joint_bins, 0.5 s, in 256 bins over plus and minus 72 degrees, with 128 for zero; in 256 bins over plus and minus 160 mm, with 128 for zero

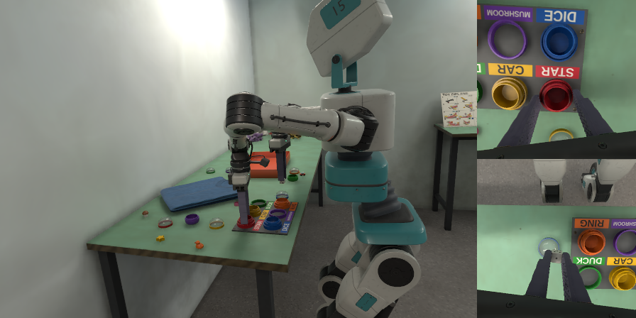R joints 86 36 -82 130 -89 97 -77, 313 -109 100, 0 0 -100, 16 99 0, 19. L joints 109 35 -121 113 -83 66 -98, 406 148 38, 0 0 -100, -17 99 0, 59. Torso joints 316. Base. Camera 104 1090 485, 30 -92 -24, -95 -29 -9

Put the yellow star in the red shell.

129 91 125 105 126 127 137 29 130 131 129 104 135 134 105 94 128 128 128 128
